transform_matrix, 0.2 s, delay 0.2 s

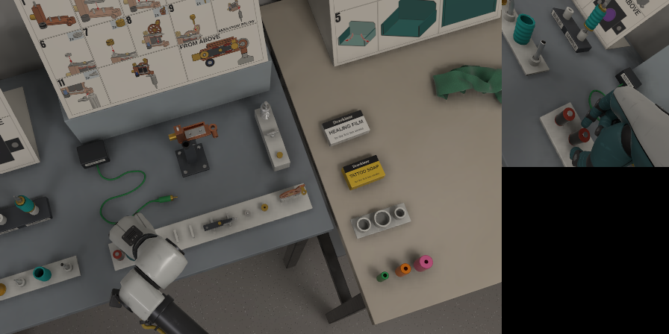R 530 -218 31, 0 0 -100, 100 -2 0, 17, tips 15 25 124, 15 69 125, 6 44 74, -10 41 66, -22 39 59. Base. Camera 200 -209 1327, 19 -22 -96, -75 -66 0
matrix: 0.019 1.000 -0.002 0.530 1.000 -0.019 -0.001 -0.218 -0.001 -0.002 -1.000 0.031; gripper: 0.017; thumb: 0.015 0.025 0.124; index: 0.015 0.069 0.125; middle: 0.006 0.044 0.074; ring: -0.010 0.041 0.066; little: -0.022 0.039 0.059
base: 0.000 0.000 0.000

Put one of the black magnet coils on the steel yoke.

matrix: 0.019 1.000 -0.001 0.530 1.000 -0.019 -0.001 -0.218 -0.001 -0.001 -1.000 0.031; gripper: 0.010; thumb: 0.015 0.029 0.124; index: 0.015 0.064 0.125; middle: 0.006 0.044 0.073; ring: -0.010 0.040 0.065; little: -0.021 0.039 0.059
